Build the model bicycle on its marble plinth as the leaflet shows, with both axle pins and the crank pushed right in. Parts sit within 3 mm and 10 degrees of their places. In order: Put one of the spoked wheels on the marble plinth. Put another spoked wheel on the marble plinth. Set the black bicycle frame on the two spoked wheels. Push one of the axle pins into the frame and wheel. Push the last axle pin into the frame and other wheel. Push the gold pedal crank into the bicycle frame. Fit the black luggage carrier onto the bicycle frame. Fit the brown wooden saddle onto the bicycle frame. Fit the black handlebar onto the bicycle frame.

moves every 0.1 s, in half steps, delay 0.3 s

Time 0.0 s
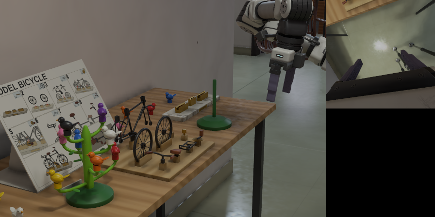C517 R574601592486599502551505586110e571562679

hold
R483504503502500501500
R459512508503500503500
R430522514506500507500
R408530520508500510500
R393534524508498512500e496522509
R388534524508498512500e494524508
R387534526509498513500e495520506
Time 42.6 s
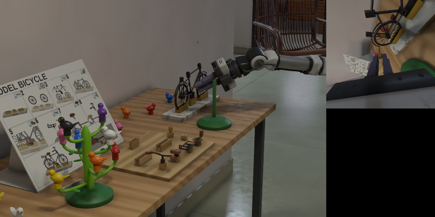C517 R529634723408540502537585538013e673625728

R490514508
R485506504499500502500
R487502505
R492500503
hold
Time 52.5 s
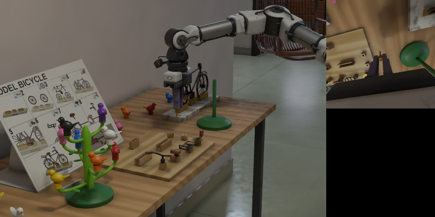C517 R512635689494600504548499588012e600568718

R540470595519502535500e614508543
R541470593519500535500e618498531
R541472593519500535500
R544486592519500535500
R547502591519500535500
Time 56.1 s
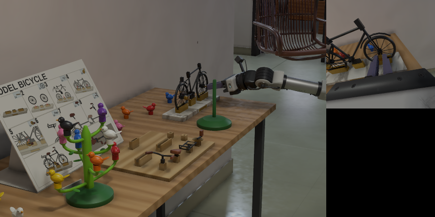C517 R541643770416526548549498587012e678640720

hold
hold
hold
R500500500500500500512
hold
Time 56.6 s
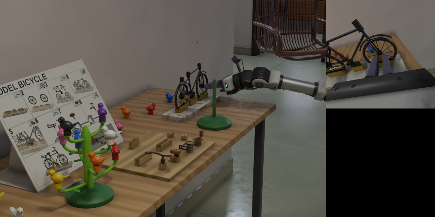C517 R540642771417526548550498587012e676640720

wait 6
R500500500500500500476
hold
hold
hold
hold
hold
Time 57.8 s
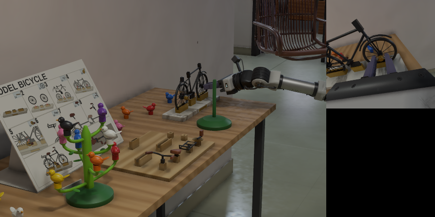C517 R540642771417526548550498587024e676640720

hold
R497500501
R497500503
hold
hold
hold
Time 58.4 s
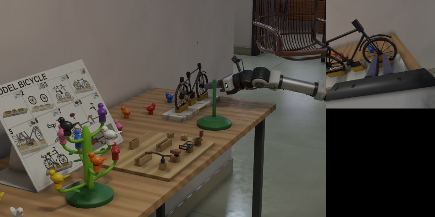C517 R539642771417526548550498587012e676640721

R499500502500500500512
hold
hold
hold
hold
hold
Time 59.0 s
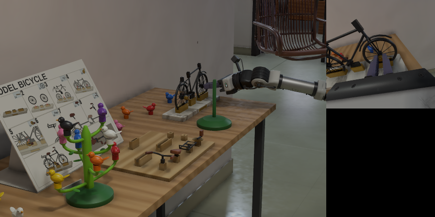C517 R539642771417527548550498587012e676640721

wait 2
R517496488500500500506
R531488475497500497500
R534482454492500488500
R527478435488498479500e526442520
R524474419484498473500e517422530
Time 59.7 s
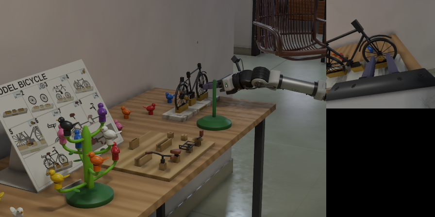C517 R541642770417527548550498587030e679640720

R525470406482498468500e509412535
R524468399480498467500e495410535
R522470398480498467500e480410535
R522470398481498465500
R521470395481498465500
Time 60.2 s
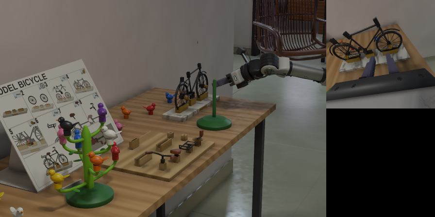C517 R549635750425550543549499587030e682622726

R517472394481498465500
R513474394478498466500
R505478392478498466500
R494484392480498467500
R477494395481498465500
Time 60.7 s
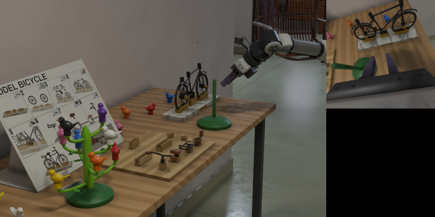C517 R554627724443576532548499588030e670601734

R462504399479500464500
R451514403478500466500
R447520408480498467500
R446522412480498467500
R446522412480498467500
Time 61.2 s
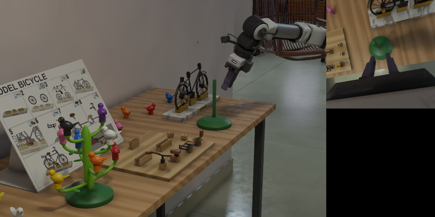C517 R549626697469594516548501588030e639587736

R446524412480498467500
R446524412482500468500
R447524413481500469500e389524443
R452524417481498469500e403532443
R461524432485498476500
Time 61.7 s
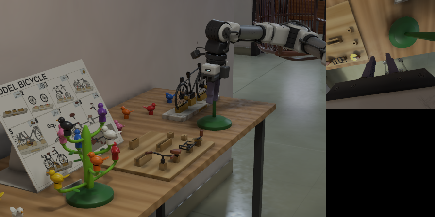C517 R535631674498600498547502588030e606587726

R474522451489500482500
R488522473493500490500
R498518490
R501512498
hold
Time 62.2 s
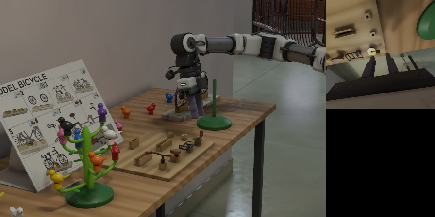C517 R525637656521597485548503588030e588593715

hold
hold
hold
R506516496498500499500
R510530493
R510538493499500497500
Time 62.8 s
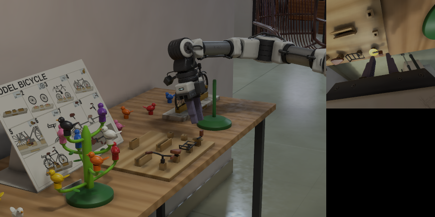C517 R525640655521597484548504588030e588594715

R508534493
R508530493
R506524496
R503514497
hold
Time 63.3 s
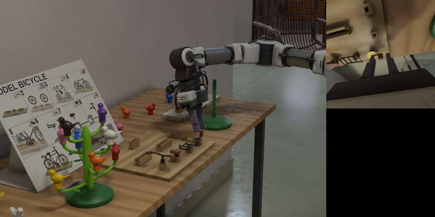C517 R527648654522596484548504588030e589598715

hold
R500500500500500500470
hold
hold
hold
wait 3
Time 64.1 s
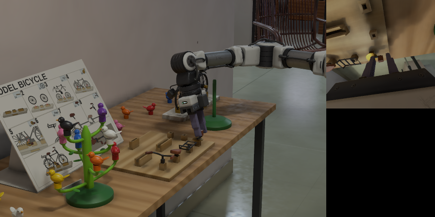C517 R528650653522596484548504588025e589599716

hold
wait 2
R500478500
R498458504501500503500
R497448525508502512500
R495450550512502523500
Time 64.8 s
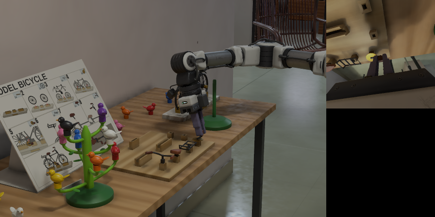C517 R528648653522596484548504588013e589598715

R496452573515500529500
R494456587518500532500
R494462596520500533500e570474540
R494464596519500535500e573480537
R496466597521500536500e577482535
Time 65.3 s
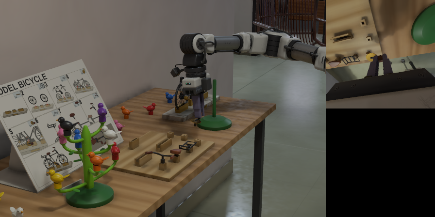C517 R526636667503600494547504588013e599589723

R498464598521502536500e580484532
R501466599520502533500e586496532
R504468598519500535500e589500527
R508470598519500535500e594506525
R515472597521500536500
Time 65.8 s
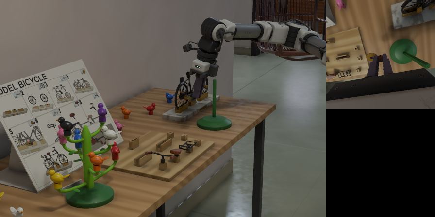C517 R526626693472595513547502588013e620585732

R523476596521500536500
R528486594519500535500
R529504592519502535500
R530524588520502533500
R528542579519502535500
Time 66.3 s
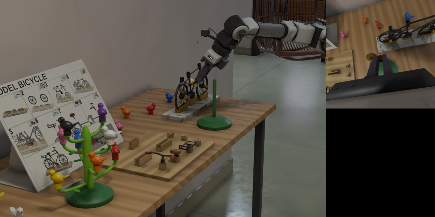C517 R530620718444578528546501589013e646590737

R528552570519500535500
R525562562521500536500
R522564558521502536500
R517562554518502532500
R515554549518500528500e541630433
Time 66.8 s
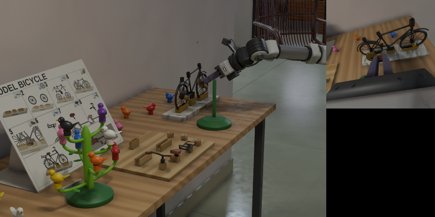C517 R538631739424551540546499589013e671613732

R506538536512500521500e515624432
R496522524508502512500e492604444
R488508517504502506500e480562467
R489504510e482532485
R493500506e489512495
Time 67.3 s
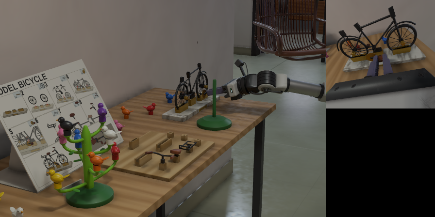C517 R540643749415528545546498589013e679645717

Re496506498
hold
hold
hold
hold
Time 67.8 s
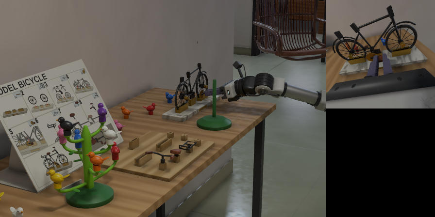C517 R538644750415527546547498588013e676649714

hold
R492500503499500497500
R484500506
R481500507499500497500
R483500508
R485500509
R486500507
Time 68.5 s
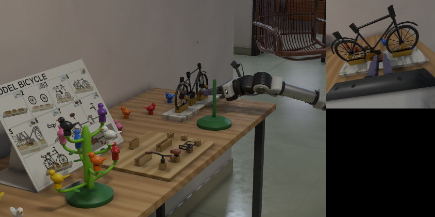C517 R536644751416528545547498588013e674648716

R488500508499500497500
R489500506498500495500
R489500504
R494500504499500497500
hold
